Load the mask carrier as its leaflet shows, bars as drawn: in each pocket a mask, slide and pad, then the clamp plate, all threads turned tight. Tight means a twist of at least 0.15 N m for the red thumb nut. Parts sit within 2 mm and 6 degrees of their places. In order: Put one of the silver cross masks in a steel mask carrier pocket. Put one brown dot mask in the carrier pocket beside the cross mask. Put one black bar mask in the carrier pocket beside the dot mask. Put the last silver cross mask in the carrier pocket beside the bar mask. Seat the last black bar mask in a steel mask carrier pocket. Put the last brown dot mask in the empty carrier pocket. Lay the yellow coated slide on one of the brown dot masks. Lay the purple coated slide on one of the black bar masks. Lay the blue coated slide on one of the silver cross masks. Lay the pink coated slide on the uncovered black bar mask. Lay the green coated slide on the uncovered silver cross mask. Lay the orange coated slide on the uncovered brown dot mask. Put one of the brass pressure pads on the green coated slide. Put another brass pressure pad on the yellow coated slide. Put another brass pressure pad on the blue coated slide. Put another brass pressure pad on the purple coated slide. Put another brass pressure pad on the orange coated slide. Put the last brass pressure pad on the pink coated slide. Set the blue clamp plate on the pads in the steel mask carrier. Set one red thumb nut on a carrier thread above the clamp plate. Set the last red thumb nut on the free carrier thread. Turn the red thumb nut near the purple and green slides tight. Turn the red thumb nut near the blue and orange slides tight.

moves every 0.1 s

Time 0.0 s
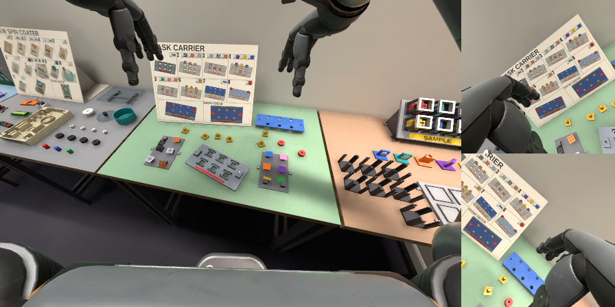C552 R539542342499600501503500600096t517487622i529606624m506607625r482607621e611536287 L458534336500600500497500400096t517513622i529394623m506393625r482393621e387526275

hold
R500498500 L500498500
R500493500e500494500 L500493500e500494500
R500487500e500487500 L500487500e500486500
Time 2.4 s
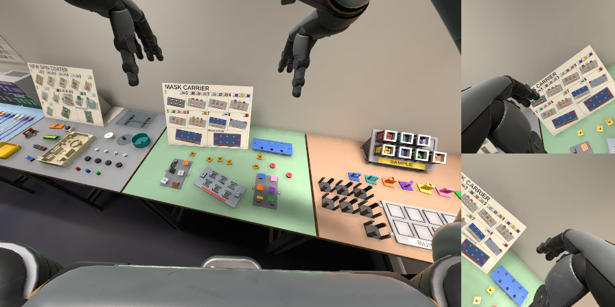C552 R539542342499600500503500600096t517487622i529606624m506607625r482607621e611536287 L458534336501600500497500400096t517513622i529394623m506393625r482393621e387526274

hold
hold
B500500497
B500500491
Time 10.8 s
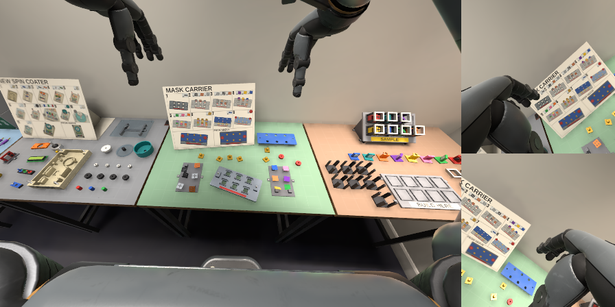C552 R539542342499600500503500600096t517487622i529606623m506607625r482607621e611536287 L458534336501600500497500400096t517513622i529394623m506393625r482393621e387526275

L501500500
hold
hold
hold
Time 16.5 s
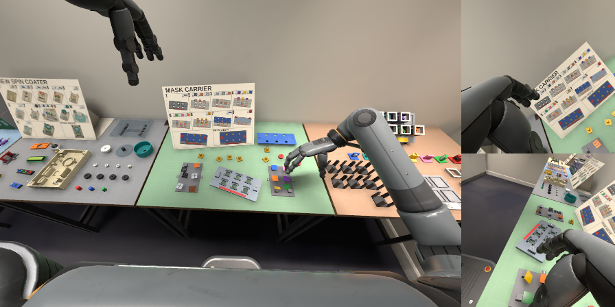C552 R570618323494594465403503523096t517487622i529606623m506607625r482607621e614594253 L458534336501600500497500400096t517513622i529394623m506393625r482393621e387526275

R500500500499500500500
hold
hold
hold
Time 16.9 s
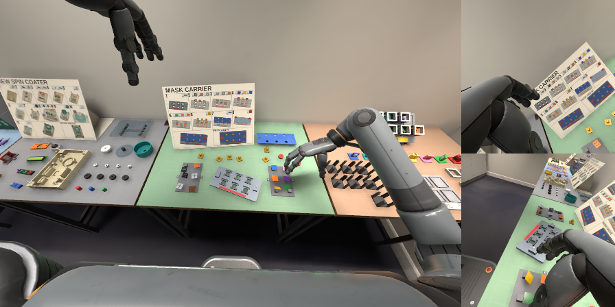C552 R570618323494593464403503523096t517487622i529606623m506607625r482607621e614594253 L458534336501600500497500400096t517513622i529394623m506393625r482393621e387526275

L503503499499501498500
L508507498498503495500
L513510496496504492500
L518514494494505489500
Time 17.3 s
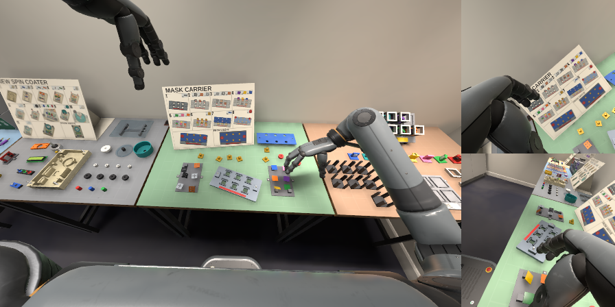C552 R570618323494593464403503523096t517487622i529606623m506607625r482607621e614594253 L462536335507600496493497400096t517513622i529394623m506393625r482393621e386528275

L523516492492506485500
L528516489490506480500
L531515487488505476500e494513494
L532511485486503473500e493514492
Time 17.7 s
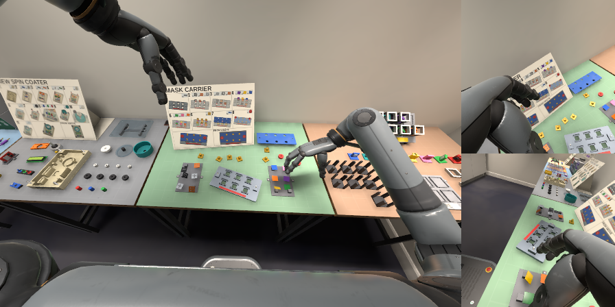C552 R570618323494593464403503523096t517487622i529606623m506607625r482607621e614594253 L475543330534592480482486403096t517513622i529394623m506393625r482393621e384534273

L531505485483501469500e493516491
L530499487480498466500e492517489
L525492492478494463500e492520487
L518486500476490462500e491521485
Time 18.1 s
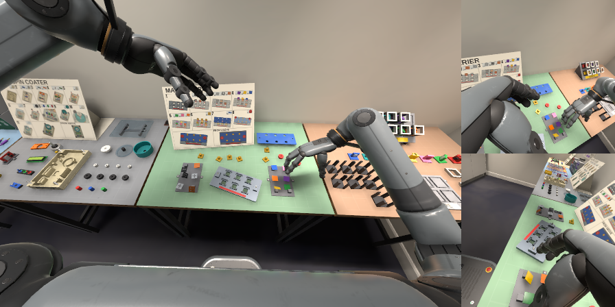C552 R570618323494593464403503523096t517487622i529606623m506607625r482607621e614594253 L489541324573556460473469409096t517513622i529394623m506393625r482393621e381541269

L509483511473485462500e492518484
L499484522471481462500e493515482
L488489532469477463500e493515480
L476499542467474465500e493515480
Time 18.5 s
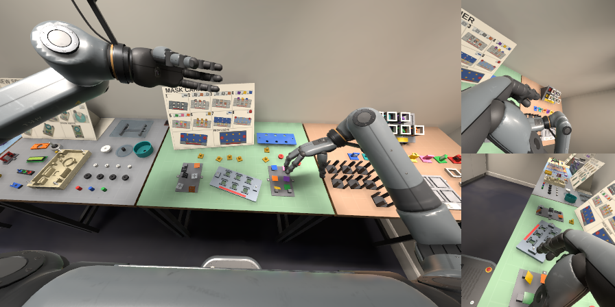C552 R570618323494593464403503523096t517487622i529606623m506607625r482607621e614594253 L490532333596491474473447420096t517513622i529394623m506393625r482393621e378548262

L465511548466472468500e494512480
L456526549465470472500e495511479
L450541546464469475500e495508480
L447554539464469478500e496505480
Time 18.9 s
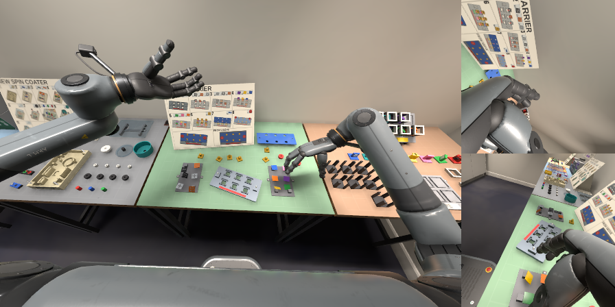C552 R570618323494593464403503523096t517487622i529606623m506607625r482607621e614594253 L471541356581452532475421444096t517513622i529394623m506393625r482393621e376552253

L446564529465470483500
L448569518467471486500
L452570507469474489500e498502483
L457567498472477491500
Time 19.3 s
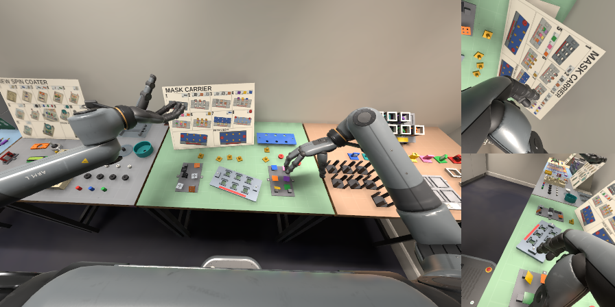C552 R570618323494593464403503523096t517487622i529606623m506607625r482607621e614594253 L447571367547466582472407477096t517513622i529394623m506393625r482393621e375554245

L464561491475480494500
L470551488479483496500e499496490
L478540487483487497500e500500494
L485529489488491498500e500501496
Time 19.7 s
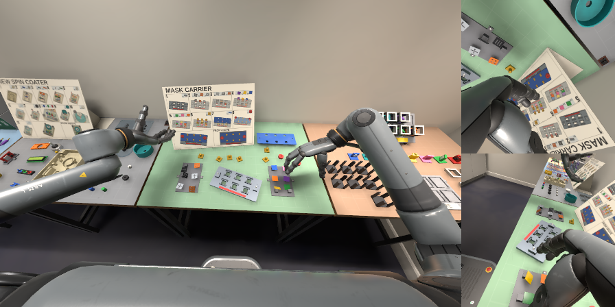C552 R570619323494593464403503523096t517487622i529606623m506607625r482607621e614594253 L433596362522493597468405501096t517513622i529394623m506393625r482393621e375554241

L491517493493495499500e500499499
L496507497496498499500e500499500
Le500499501
hold
